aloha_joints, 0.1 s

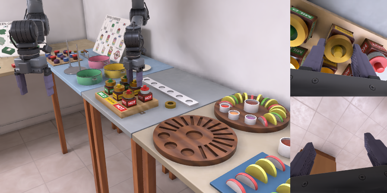R joints 18 2 0 83 13 -98 17, 546 -275 195, 5 0 -100, 50 87 2, 94. L joints -13 5 -21 102 3 -88 -41, 331 137 88, 0 0 -100, 86 50 0, 50. Torso joints 773. Base. Camera 1512 -165 573, -87 26 -42, 30 95 -3
[-0.219, 0.085, -0.362, 1.775, 0.044, -1.544, -0.717, 0.53, 0.323, 0.033, -0.007, 1.443, 0.229, -1.718, 0.291, 1.00, 0.773, 0.000, 0.000, 0.000]

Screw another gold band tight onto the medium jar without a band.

[-0.217, 0.081, -0.316, 1.770, -0.183, -1.540, -0.998, 0.43, 0.323, 0.034, -0.007, 1.443, 0.228, -1.718, 0.290, 1.00, 0.773, 0.000, 0.000, 0.000]
